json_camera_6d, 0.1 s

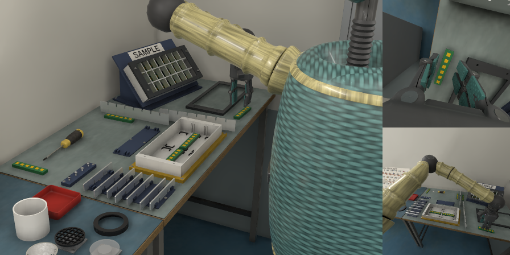R 189 -108 1953, -1 91 42, -90 -19 39, 42. Base. Camera 790, 2 -91 -42
{"arm": {"position": [0.189, -0.108, 1.953], "rotation": [-0.438, 0.368, -0.820, -0.899, -0.193, 0.394], "gripper": 0.042}, "base": [0.000, 0.000, 0.000]}

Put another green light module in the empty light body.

{"arm": {"position": [0.191, -0.109, 1.958], "rotation": [-0.477, 0.365, -0.799, -0.879, -0.213, 0.427], "gripper": 0.042}, "base": [0.000, 0.000, 0.000]}
